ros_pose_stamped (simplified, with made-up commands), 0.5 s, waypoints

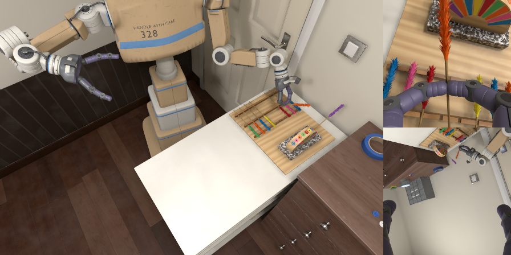R 404 -251 491, 28 88 -38, -85 41 33, 126, tips 0 -74 146, 0 74 147. L 484 473 102, 58 9 -81, 42 -88 21, 0, tips 0 7 129, 0 -6 130. Base. Camera 1042 -173 1062, -52 15 -84, 33 94 -4
right_pose: {position: {x: 0.4043, y: -0.2512, z: 0.4907}, orientation: {x: -0.361, y: 0.747, z: 0.405, w: 0.385}}
right_gripper: {position: 0.1261}
right_thumb: {thumb_x: 0.0000, thumb_y: -0.0744, thumb_z: 0.1461}
right_index: {index_x: 0.0000, index_y: 0.0737, index_z: 0.1467}
left_pose: {position: {x: 0.4839, y: 0.4727, z: 0.1020}, orientation: {x: 0.921, y: 0.240, z: 0.304, w: 0.033}}
left_gripper: {position: 0.0000}
left_thumb: {thumb_x: 0.0000, thumb_y: 0.0070, thumb_z: 0.1295}
left_index: {index_x: 0.0000, index_y: -0.0063, index_z: 0.1302}
base: {forward: 0.0000, left: 0.0000, turn_left: 0.000}

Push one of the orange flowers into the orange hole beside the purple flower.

right_pose: {position: {x: 0.4043, y: -0.2515, z: 0.4907}, orientation: {x: -0.360, y: 0.747, z: 0.405, w: 0.385}}
left_pose: {position: {x: 0.5646, y: 0.5537, z: 0.1533}, orientation: {x: 0.739, y: 0.372, z: 0.558, w: 0.075}}
left_gripper: {position: 0.0007}
left_thumb: {thumb_x: 0.0000, thumb_y: -0.0005, thumb_z: 0.1251}
left_index: {index_x: 0.0000, index_y: 0.0052, index_z: 0.1229}
base: {forward: -0.0009, left: 0.0000, turn_left: 0.000}
